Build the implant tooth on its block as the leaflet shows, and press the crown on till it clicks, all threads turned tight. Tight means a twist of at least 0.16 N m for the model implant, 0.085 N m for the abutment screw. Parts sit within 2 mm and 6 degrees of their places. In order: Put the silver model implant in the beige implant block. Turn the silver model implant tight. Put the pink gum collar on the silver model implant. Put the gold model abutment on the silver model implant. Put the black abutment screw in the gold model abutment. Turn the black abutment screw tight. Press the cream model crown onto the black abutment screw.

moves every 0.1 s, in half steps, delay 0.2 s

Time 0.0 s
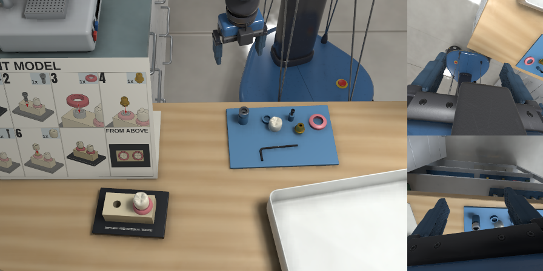C559 R521733442500600500596500526094e549698513 L642697406500600500404500474094e650662482

hold
B501496502
B505487507
B510475513
B515463518
B519454523
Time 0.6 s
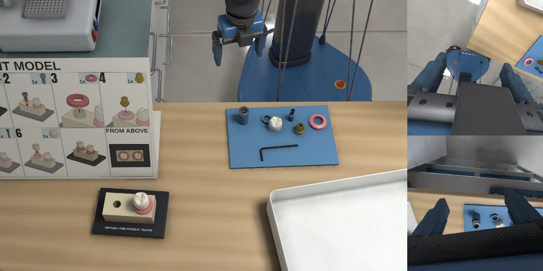C559 R520732437499600500596501529094e545698508 L642697404500600500404499471094e647662479

B522448526
B523445528
B523445528
B522449527
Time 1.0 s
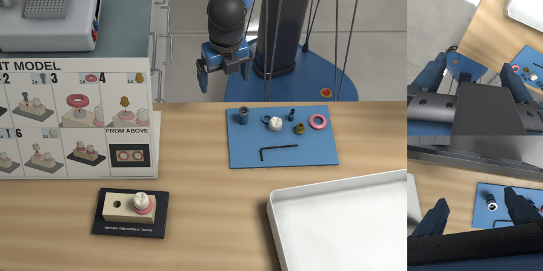C559 R511733418500600500594500535094e534698495 L634697393500600500406500465094e638662471

L505498504 B519455524
B515463519
B511474513
B506486507
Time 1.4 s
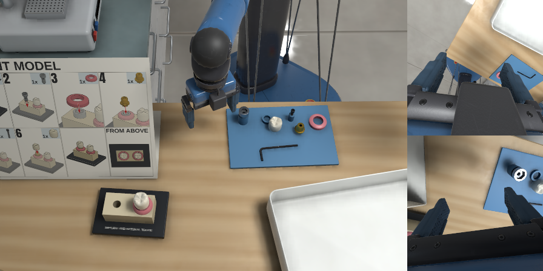C559 R504734396500600500591500542094e521698473 L629697381500600500409500458094e626662459

hold
hold
hold
hold
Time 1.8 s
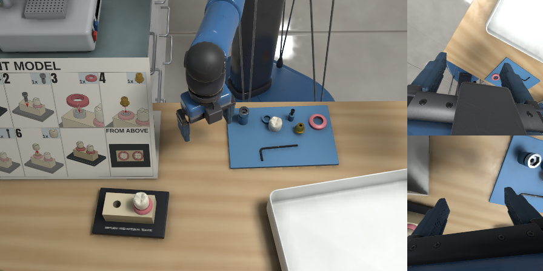C559 R502734391500600500590500544094e516698466 L628697378500600501410500456094e622662454

hold
hold
R507502505500500500460
R519502518500500500460
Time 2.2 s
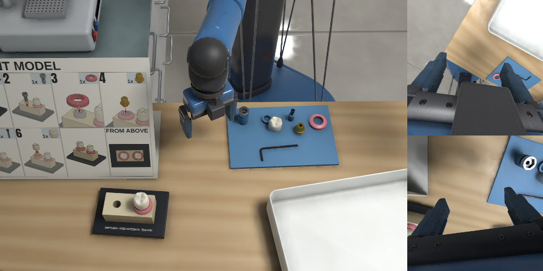C559 R503733392500600500590500544094e517698467 L628697379500600500410500456094e622662455

R533502530500500500460
R543504539
R552508547500500500460
R558512549501500498472
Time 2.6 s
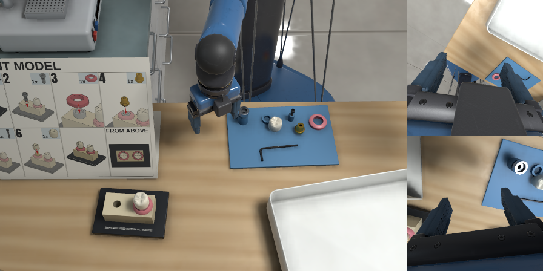C559 R508734396500600500590500544077e518698471 L628697378500600500410500456094e622662454

R553512545
R545508539
R533504530
R522504520
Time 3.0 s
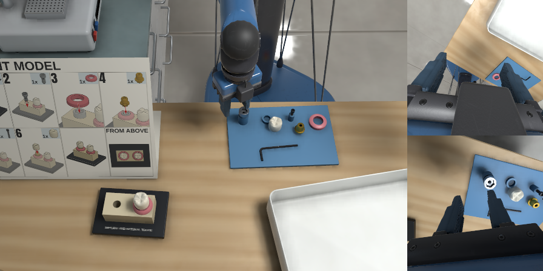C559 R521737407500600500590500544042e519699484 L628697378500600500410500456094e622662455

R513502512
R507500505
hold
hold
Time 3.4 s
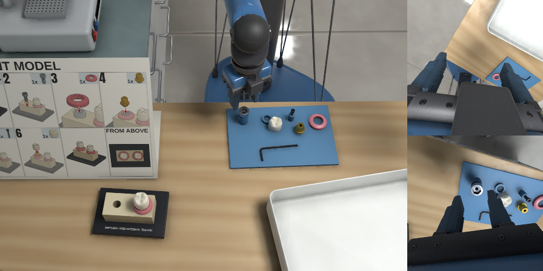C559 R524737410500600500590500544042e519699487 L628697379500600500410500456094e622662455

hold
hold
hold
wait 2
R502500501
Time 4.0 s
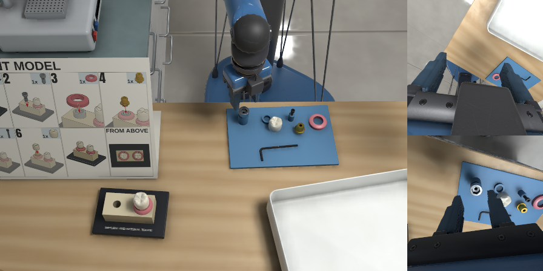C559 R524737410500600500590499544042e519699487 L628697379500600500410500456094e622662455

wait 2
R499498502
R499500502
R500508500
R500516500
R500524500
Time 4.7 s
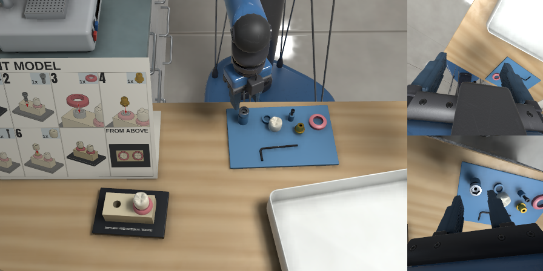C559 R524737410500600500590499544042e519699487 L628697378500600500410500456094e622662455

R500532500
R500536500
R500534500
R500526500
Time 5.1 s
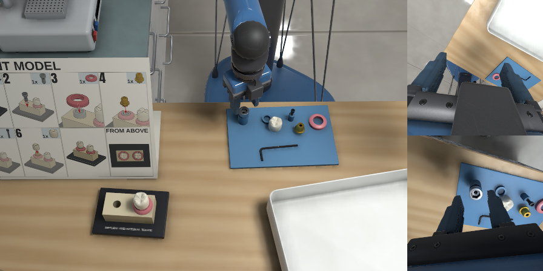C559 R524743410500600500590499544042e519698488 L628697378500600500410500456094e622662455

R500518500
R499510502
hold
hold
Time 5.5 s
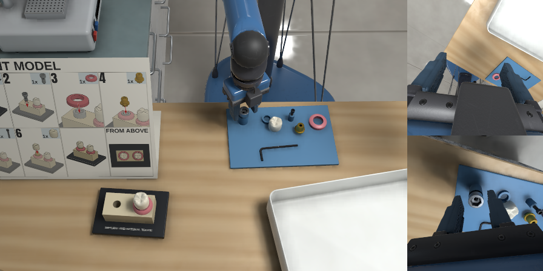C559 R524749410500600500590499544042e518698489 L628697378500600500410500456094e622662455

R500498500500500500460
R500498500500500500460
R501500498500500500460
R500500500500500500464
hold
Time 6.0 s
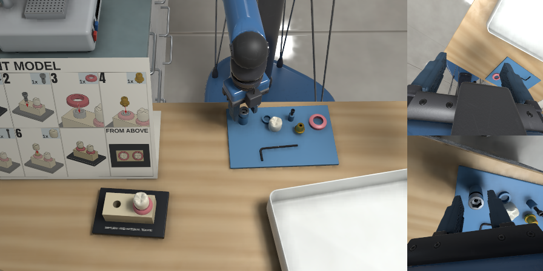C559 R524749410500600500590499544029e518698489 L628697378500600500410500456094e622662455

hold
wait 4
R500486500
R500472500
R500462500
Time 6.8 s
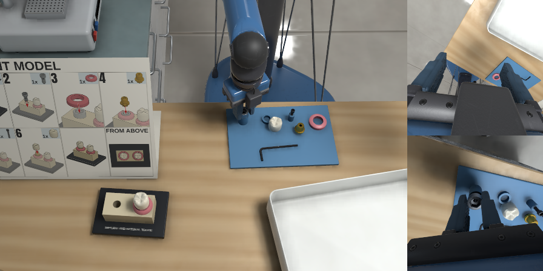C559 R524749410501600501590499544024e518698489 L628697378500600500410500456094e622662455

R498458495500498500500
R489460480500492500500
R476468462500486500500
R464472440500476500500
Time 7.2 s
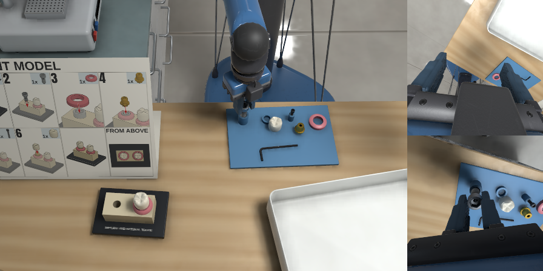C559 R524740409501600500589499545024e519699486 L628697379500600500410500456094e622662455

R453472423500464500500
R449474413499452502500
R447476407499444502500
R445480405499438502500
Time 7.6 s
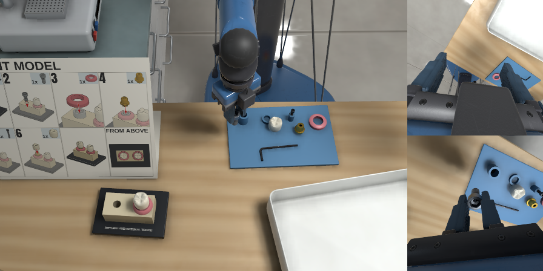C559 R515734395501600500577499564024e518698468 L628697379500600500410500456094e622662455

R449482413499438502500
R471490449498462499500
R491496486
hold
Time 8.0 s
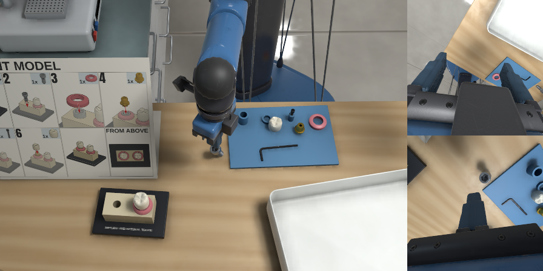C559 R504730375500600501542499591000e515694450 L628697378500600500410500456094e622662455

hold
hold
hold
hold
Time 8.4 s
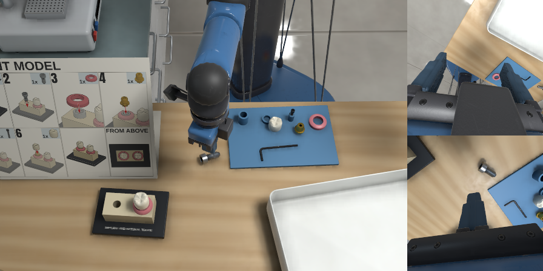C559 R504730375501600500540500592000e515694451 L628697379500600500410500456094e622662455

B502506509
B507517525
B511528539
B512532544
